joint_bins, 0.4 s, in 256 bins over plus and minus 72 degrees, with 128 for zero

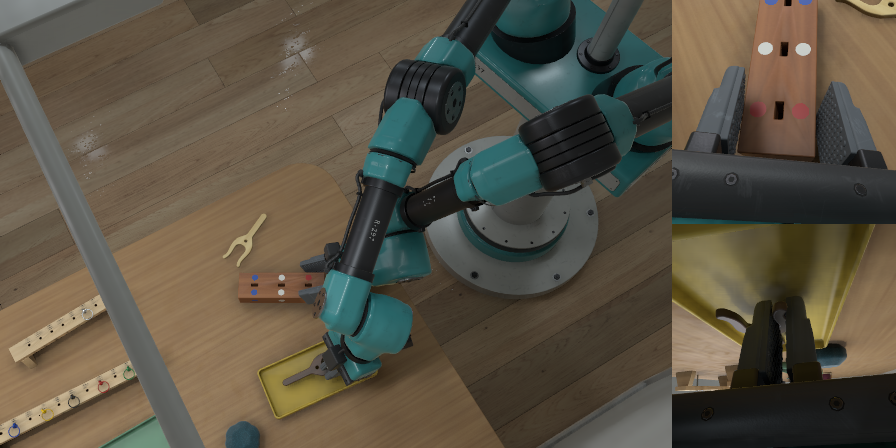R joints -21 80 36 137 -54 -126, 828 125 30, 44 -13 -89, 26 97 -1, 8. L joints -15 60 101 -15 -38 151, 758 -23 40, 74 -54 -40, -65 -72 -24, 52. Camera 984 331 1315, -25 -30 -92, -75 66 -1

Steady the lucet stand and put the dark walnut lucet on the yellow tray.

128 128 128 128 128 128 0 128 128 128 128 128 128 115
